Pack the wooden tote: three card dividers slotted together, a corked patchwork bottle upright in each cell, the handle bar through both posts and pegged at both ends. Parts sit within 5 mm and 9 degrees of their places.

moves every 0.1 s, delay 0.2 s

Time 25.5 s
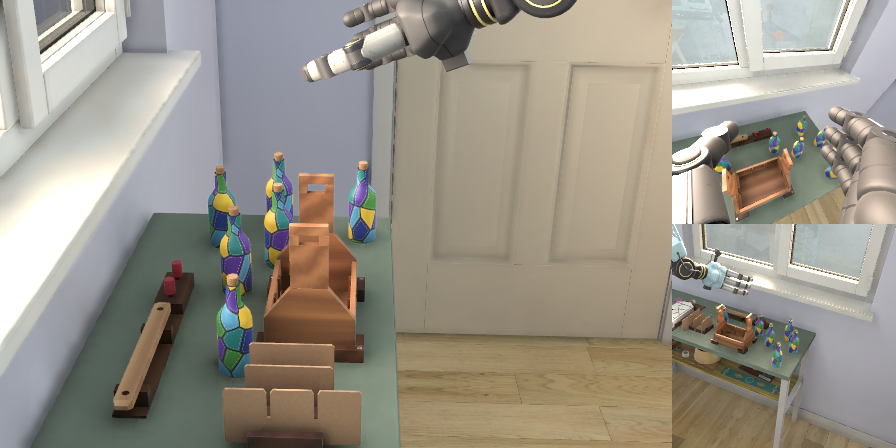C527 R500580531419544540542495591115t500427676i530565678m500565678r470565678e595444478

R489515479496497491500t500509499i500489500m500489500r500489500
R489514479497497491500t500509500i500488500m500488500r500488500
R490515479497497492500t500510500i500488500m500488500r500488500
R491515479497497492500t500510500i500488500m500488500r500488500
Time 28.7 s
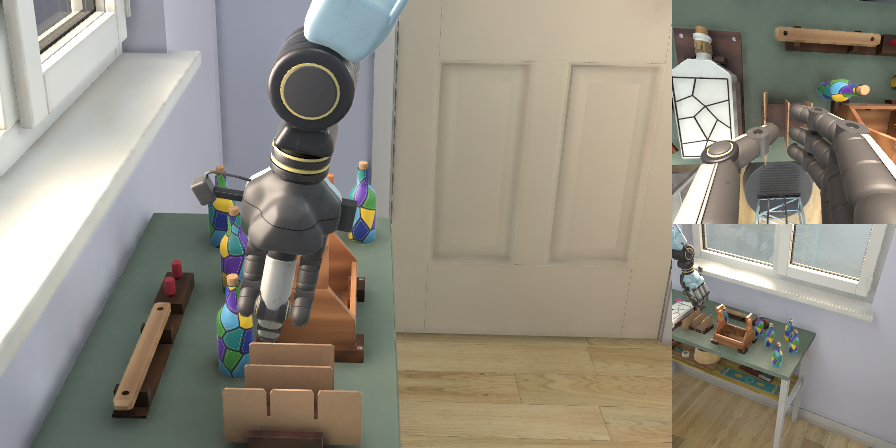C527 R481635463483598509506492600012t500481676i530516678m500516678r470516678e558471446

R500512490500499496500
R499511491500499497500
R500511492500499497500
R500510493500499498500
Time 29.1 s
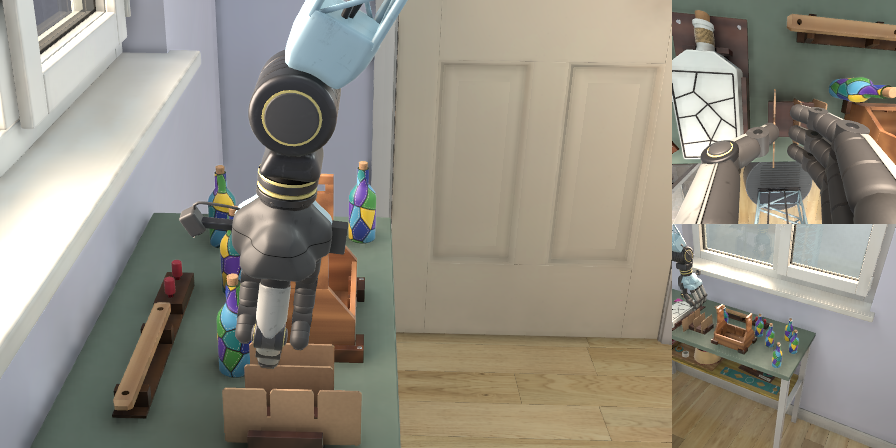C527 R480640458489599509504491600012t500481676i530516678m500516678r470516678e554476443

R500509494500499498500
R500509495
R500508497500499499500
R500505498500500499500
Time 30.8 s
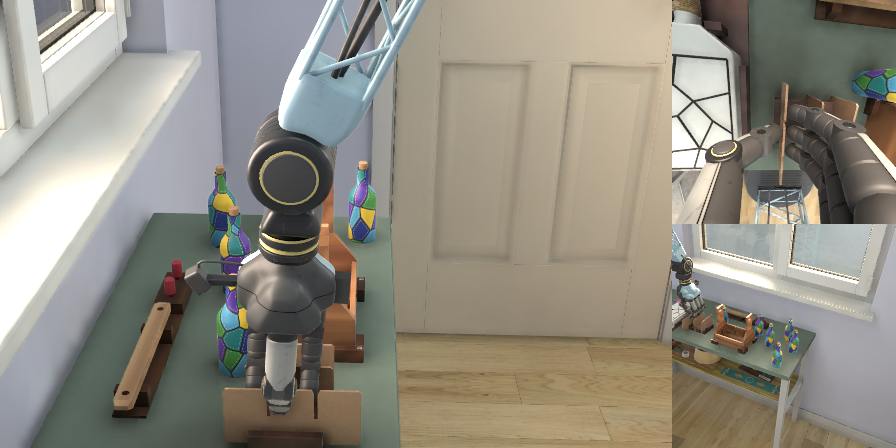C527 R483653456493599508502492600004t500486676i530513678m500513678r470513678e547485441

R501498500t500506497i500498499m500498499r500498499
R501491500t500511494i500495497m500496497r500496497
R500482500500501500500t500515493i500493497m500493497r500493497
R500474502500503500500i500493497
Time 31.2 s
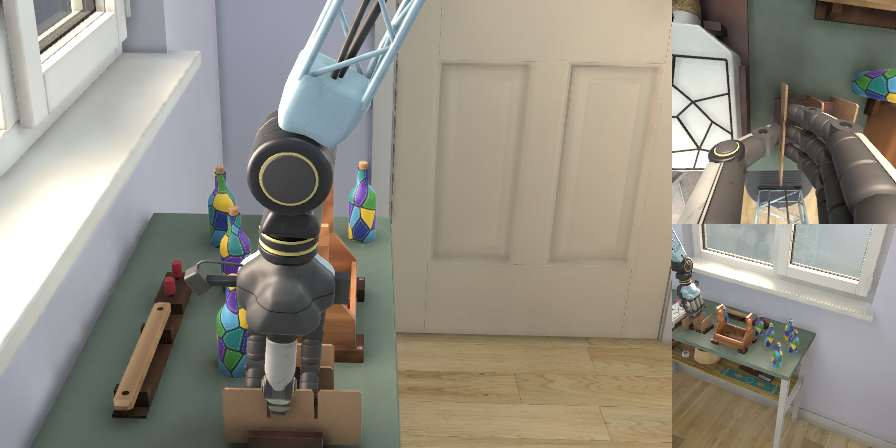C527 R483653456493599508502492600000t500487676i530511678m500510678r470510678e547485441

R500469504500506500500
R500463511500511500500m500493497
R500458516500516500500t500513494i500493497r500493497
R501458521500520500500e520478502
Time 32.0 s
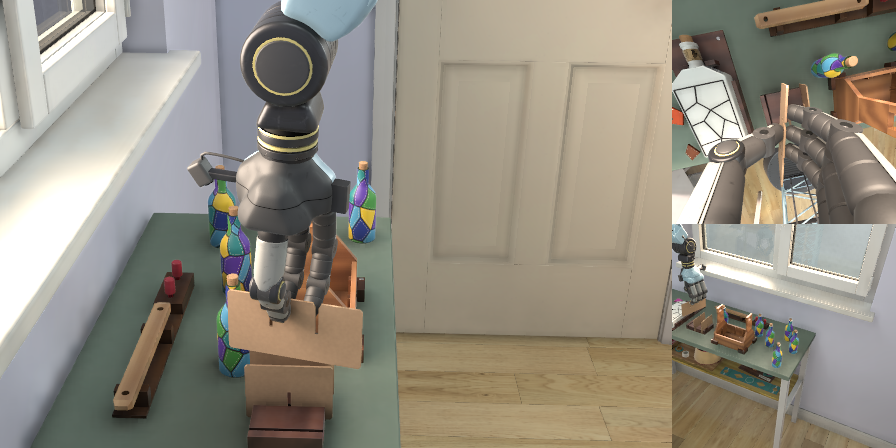C527 R484627464496599509532493594000t500489675i530510678m500510678r470510678e560470441

R501472529500520500500
R502476530500520499500
R502478530501521499500
R502482531501521499500
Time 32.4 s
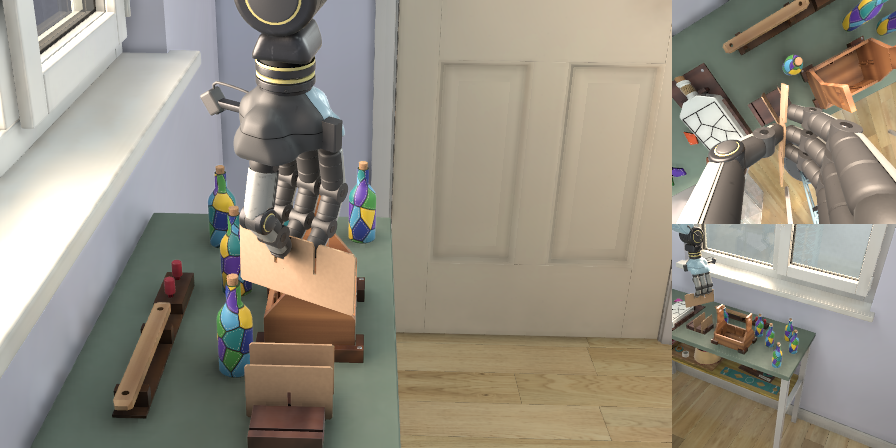C527 R484614475498599510557493582000t500489675i530510678m500510678r470510678e565465443

R502484531500520500500
R502487533500520500500
R503488534500520500500
R503491535500520499500
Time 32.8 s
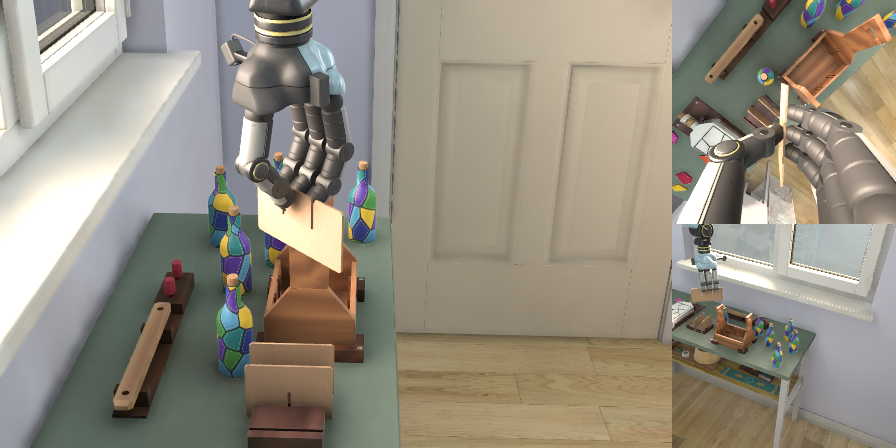C527 R485606488502599510579492561000t500489675i530510678m500510678r470510678e566464445

R503493536500520499500
R504497538501520500500
R504499539501520500500
R506503541500520500500
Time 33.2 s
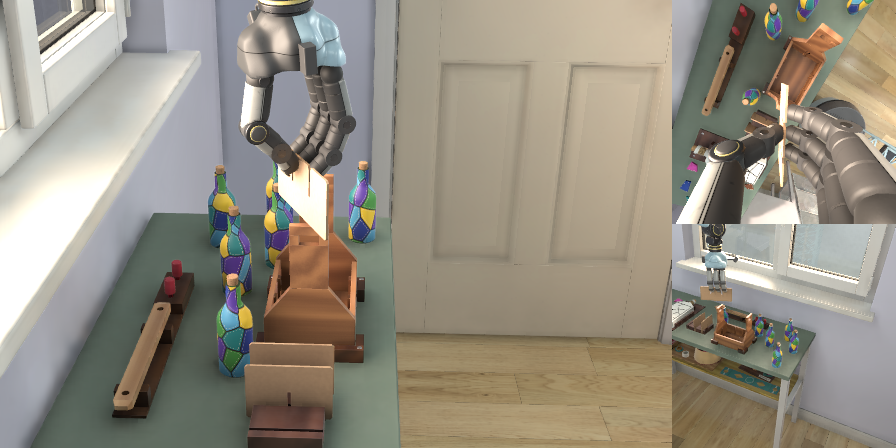C527 R487602502506599508593492536000t500489675i530510678m500510678r470510678e564465449

R506506543500519500500
R506509537500516500500
R505508528501512500500
R502505516501507500500
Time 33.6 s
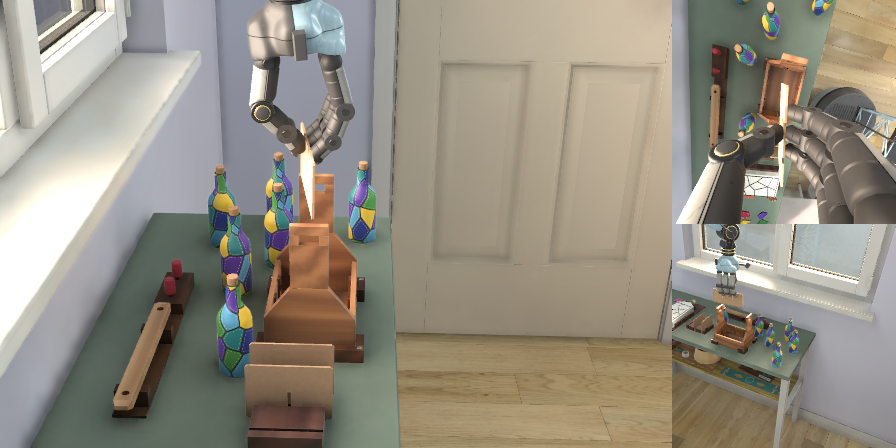C527 R489603519508599507599492509000t500489675i530510678m500510678r470510678e559469454

R501502506
hold
hold
R501504499500500499500
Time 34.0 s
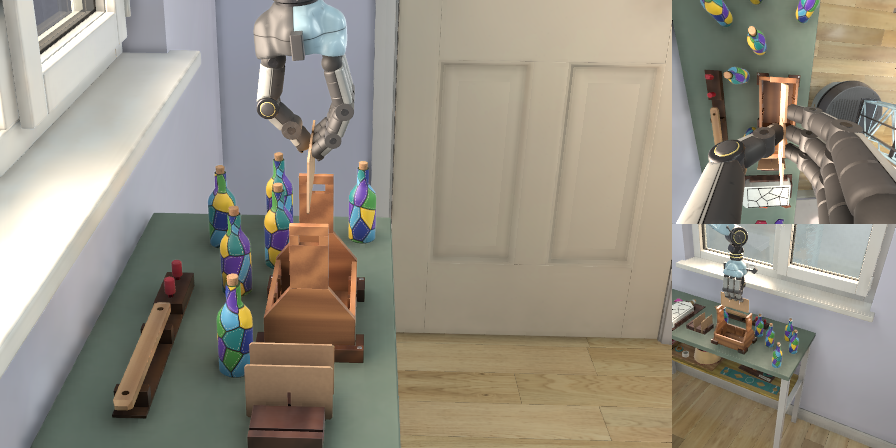C527 R490605526509599506600492497000t500489675i530510678m500510678r470510678e555472457

R501510499
R501519499500501499500
R500525500
R500532500
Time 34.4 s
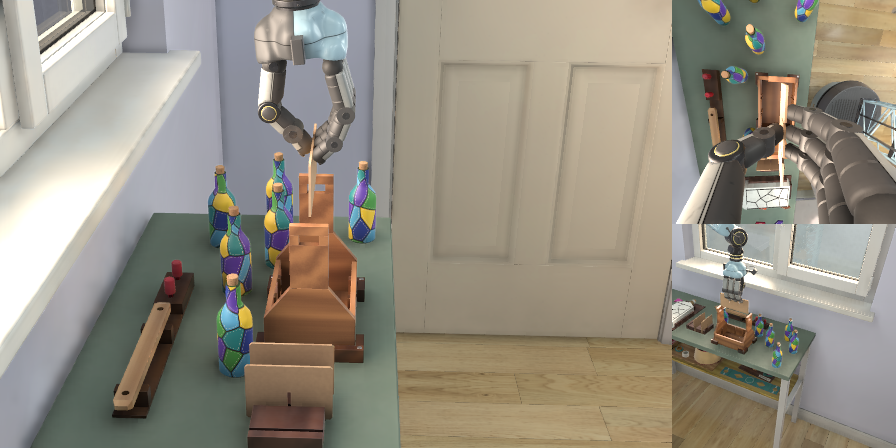C527 R490607526510599507600491497000t500489675i530510678m500510678r470510678e554473457

R500537500
R501539500
R501539500
R501539500
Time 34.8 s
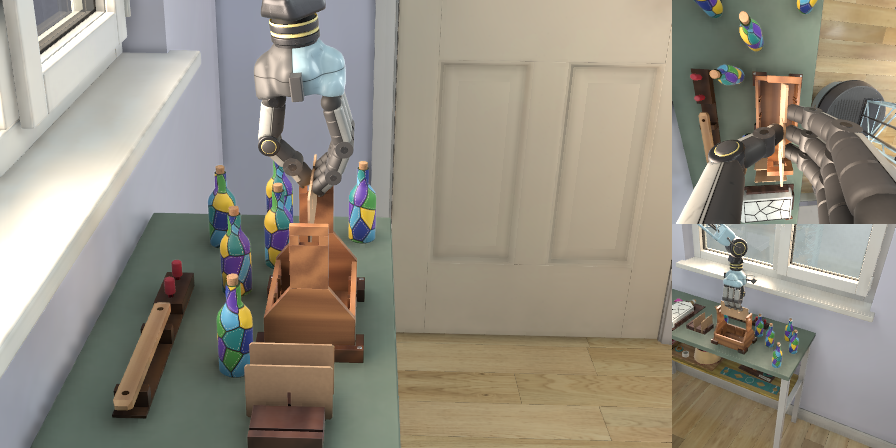C527 R490619526510599507599490496000t500489675i530510678m500510678r470510678e549479458

R500539499
R500538500
R500538500
R500535500
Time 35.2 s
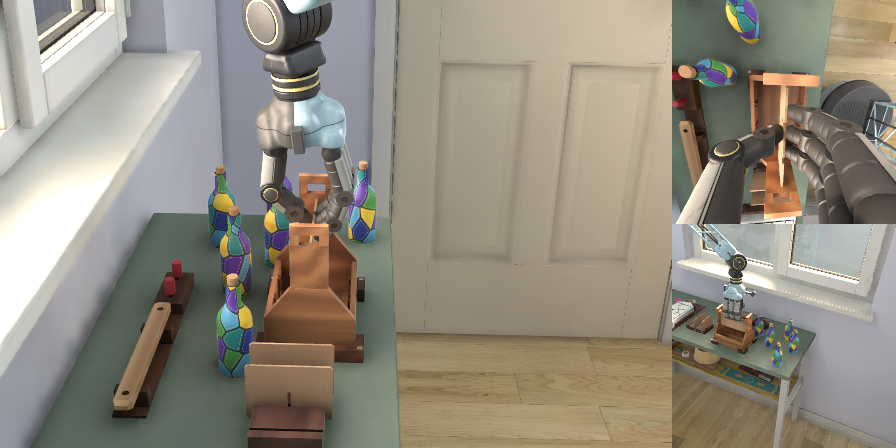C527 R490635526510599507599490496000t500489675i530510678m500510678r470510678e542488460

R500530500
R500520500
R500512500
R500505500
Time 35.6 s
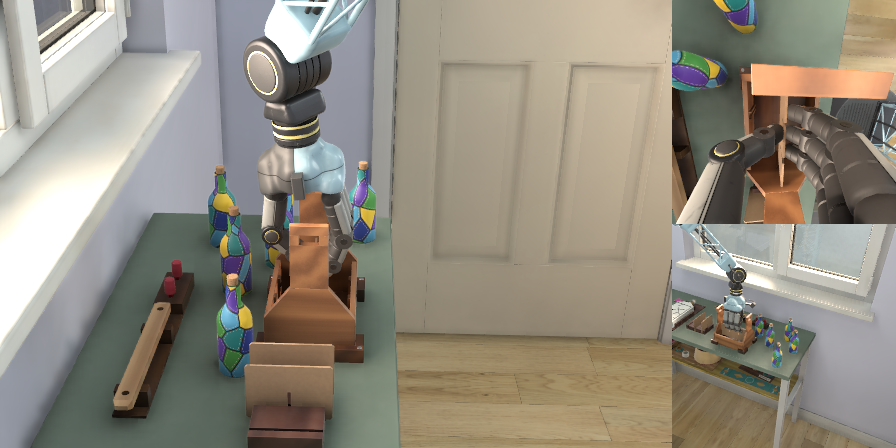C527 R490650526510599507599490496000t500489675i530510678m500510678r470510678e536497463

hold
hold
Rt500509496i500495498m500495498r500495498
R500500500t500503498i500498499m500498499r500498499
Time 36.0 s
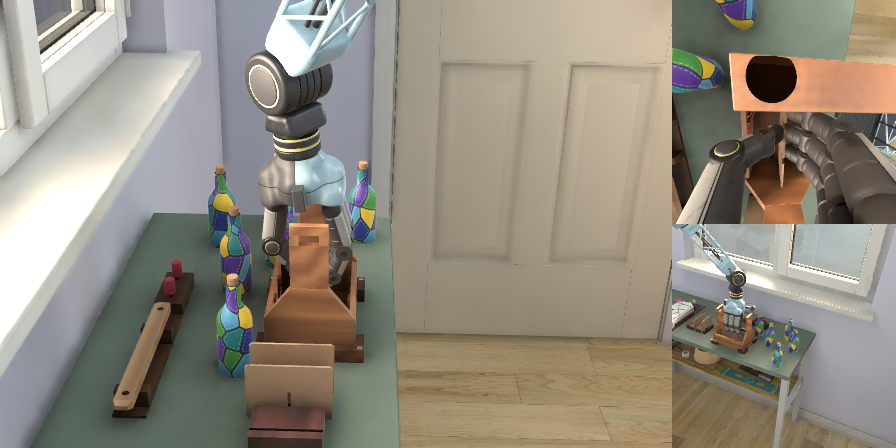C527 R490653526510599507599490496000t500488675i530510678m500510678r470510678e535499463

Rt500499500i500501500m500501500r500501500
hold
Ri500501500m500501500r500501500
Rt500499500i500501500m500501500r500501500
Rt500497500i500503500m500503500r500503500
Rt500492500i500507500m500507500r500507500
Rt500488500i500510500m500510500r500510500
Rt500488500i500511500m500512500r500512500
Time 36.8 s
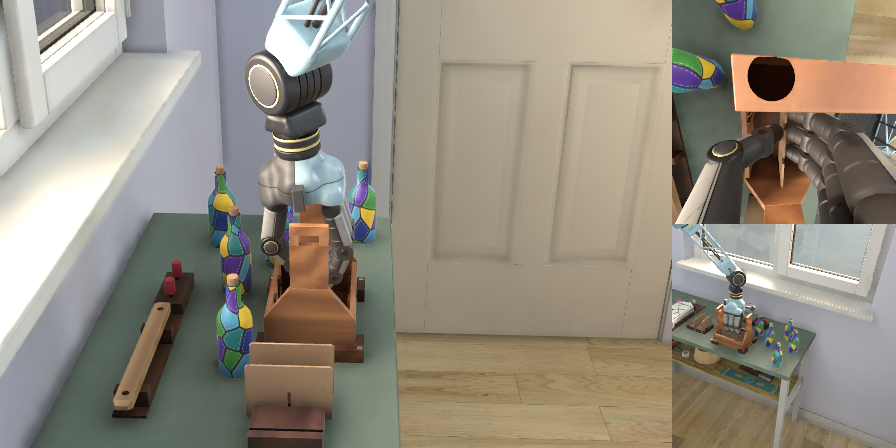C527 R490653526510599507599490496003t500487676i530513678m500512678r470512678e535499463

R500498500t500499500i500501500m500501500r500501500
R500489500t500499500i500501500m500501500r500501500
R500479499t500497500i500503500m500503500r500503500
R501475497t500492500i500508500m500508500r500508500
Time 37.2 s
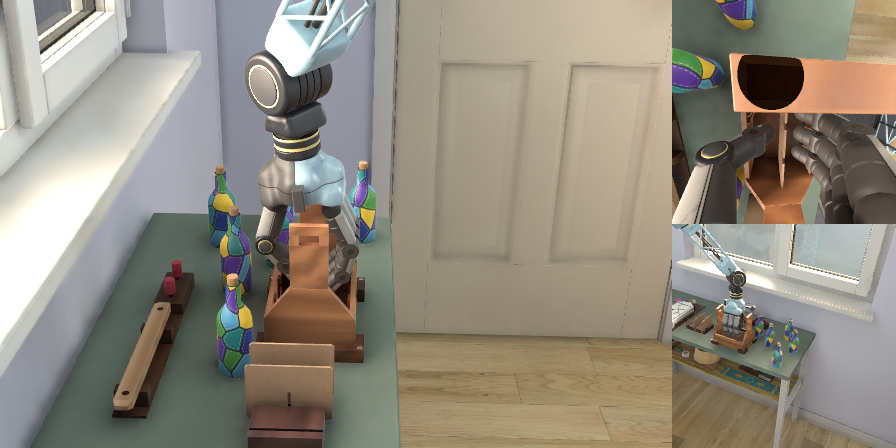C527 R490653526510599507599490496024t500476676i530523678m500523678r470523678e535499463

R502474494501500501500t500489500i500511500m500510500r500510500
R502466486502499501500t500488500i500511500m500511500r500511500
R503457478503499501500t500488500i500512500m500512500r500512500
R503451472504500501500t500488500i500511500m500512500r500512500
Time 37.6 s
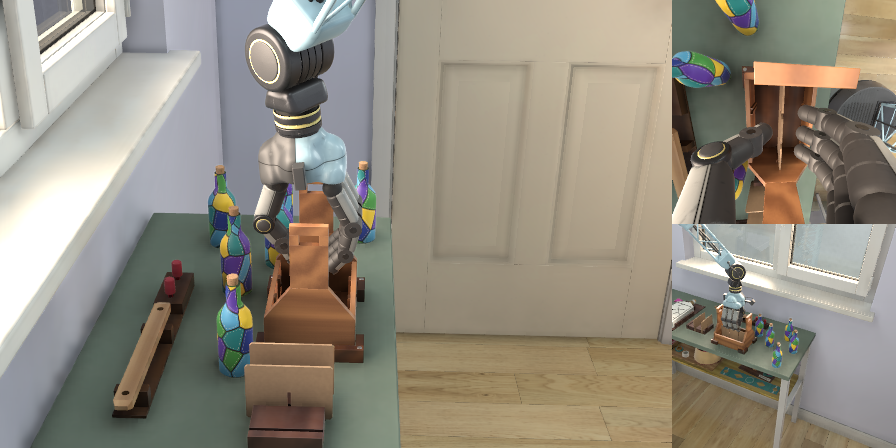C527 R490644525509599507600491496035t500471676i530528678m500528678r470528678e539492461

R503452468504500501500t500488500i500512500m500512500r500512500e530467465
R502458463504499501500t500488500i500511500m500511500r500511500e531471464
R501468458504499501500t500488500i500512500m500511500r500511500e527479463
R499489453504500501500t500489500i500510500m500510500r500510500e518493462
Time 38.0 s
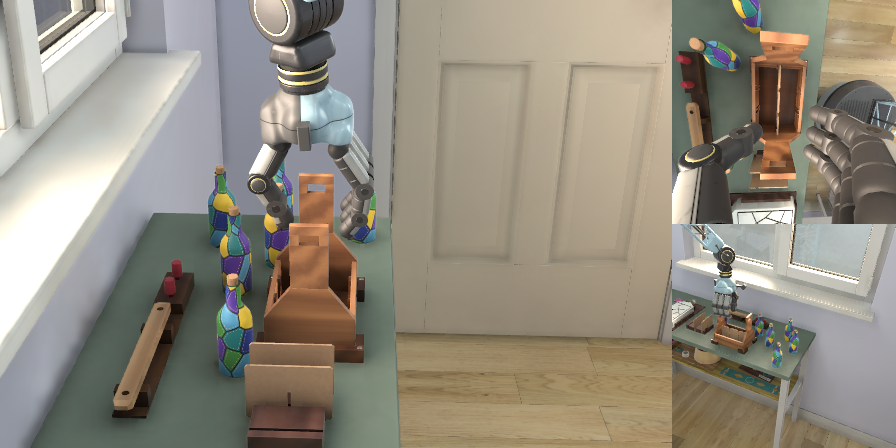C527 R491625514507599512600494496062t500457676i530542678m500543678r470542678e550479448

R496509451504500501500
R494528455m500503500
R492540459503499501500
R490547466503500501500
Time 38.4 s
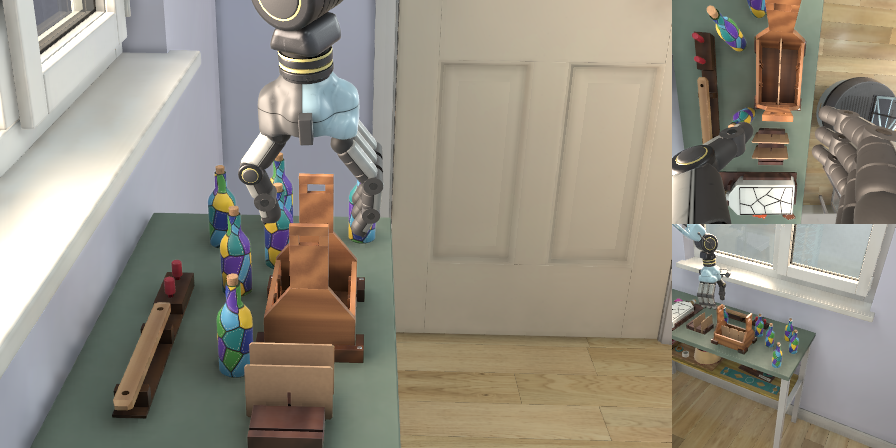C527 R491619496504598517600496497087t500445676i530555678m500555678r470554678e559474433

R490547470503500502500
R490540478503499502500
R492529486e490526482
R496515494501500501500e495515489
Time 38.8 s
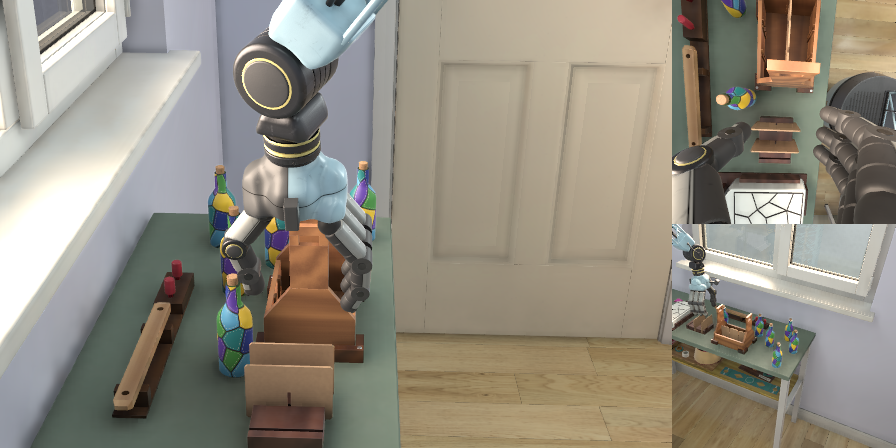C527 R487636481503598522600497497089t500443676i530555678m500555678r470555678e553487421

R498505498
hold
hold
Rt500499500i500501500m500501500r500501500
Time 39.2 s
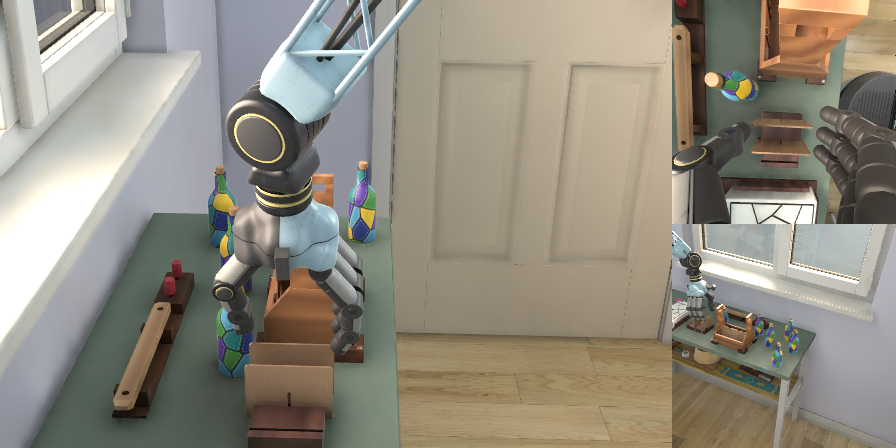C527 R485644477502597524600499497089t500443676i530555678m500555678r470555678e550494416

Rt500493502i500513501m500506502r500513501
R501500500t500482503i500535498m500518502r500535498
Rt500473502i500548491m500523502r500548491
Rt500473499i500550481m500522500r500550481
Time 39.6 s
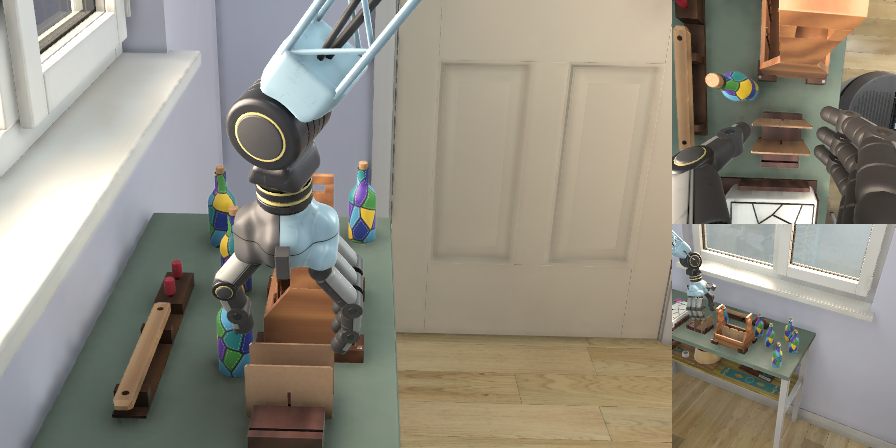C527 R485644478502597524600499497093t500441676i530559678m500557678r470559678e550494416

Rt500483498i500530485m500519498r500530485
Ri500516489r500516489
Rt500494498i500509493r500508494
Rt500496498r500506495
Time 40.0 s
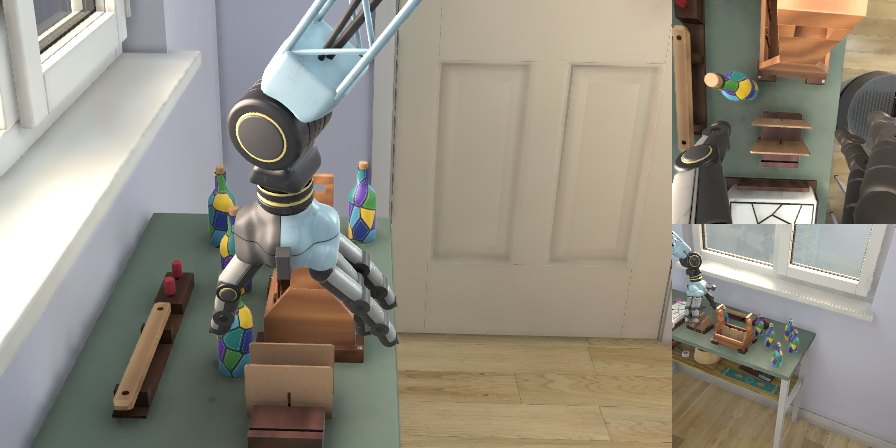C527 R485644477502597524600499497150t500412678i530615664m500585680r470615664e551494416

Rt500500499i500504497m500498500r500504497
R499502500t500505500m500494500
R499503501t500509500m500491500
R499505501t500510500m500490500
